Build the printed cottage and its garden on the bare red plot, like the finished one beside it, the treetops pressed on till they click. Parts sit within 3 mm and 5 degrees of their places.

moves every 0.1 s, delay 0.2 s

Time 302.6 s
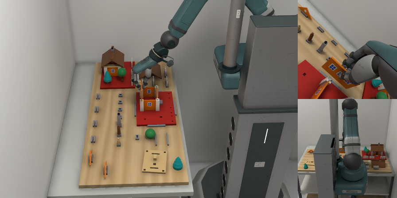C536 R491738605497600497401496488000t515539625i523555625m507553626e574617622

B534500501
B525500500
hold
hold
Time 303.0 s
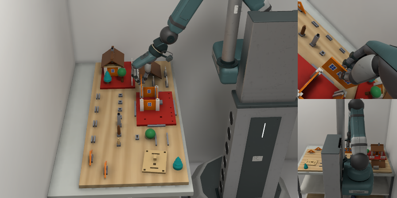C536 R491738616496600496401496488000t515539625i523555625m507553626e573617631

hold
hold
hold
hold
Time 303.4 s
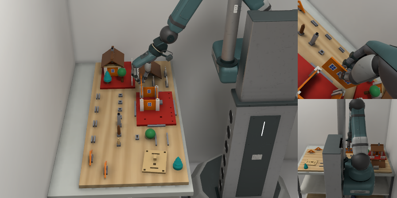C536 R491738616496600497401496487000t515539625i523555625m507553626e573617634

hold
Rt499507498i500497499
hold
hold
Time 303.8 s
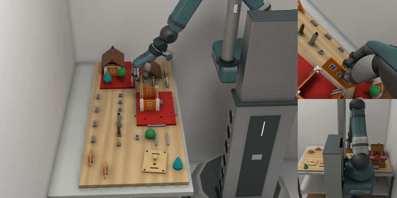C536 R491738616496600497401496488000t515539625i523555625m507553626e573617634

R500504500
R501507501499501500500
R501509501
R501509500
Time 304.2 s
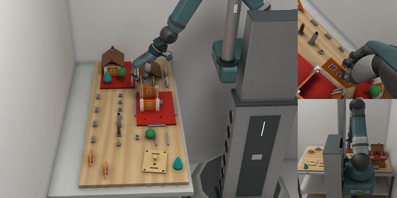C536 R491739616496600497401496488000t515539625i524555625m507553626e573617634

R500509500
R500509500
R500508500
R500507500
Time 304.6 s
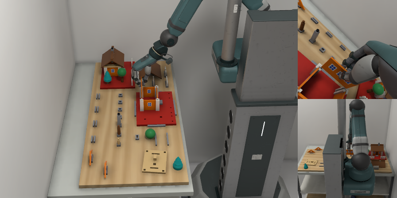C536 R491743617496600496401496489000t515539625i524555625m507553626e570619634

R500505500
hold
hold
hold
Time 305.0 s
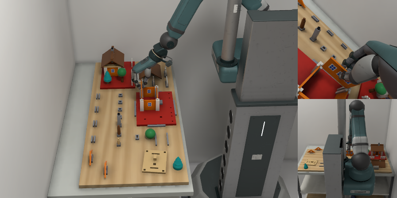C536 R491746617496600496401496489000t515539625i524555625m507553626e568621633

hold
hold
R500499501
R500499502
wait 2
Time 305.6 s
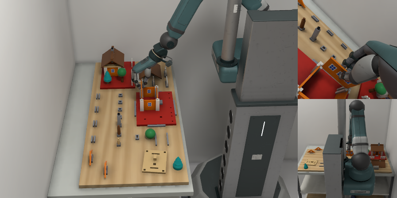C536 R491746617496600496401496489000t515539625i524555625m507553626e568621633

hold
R500508500
R500518499
R500526499
R500527500
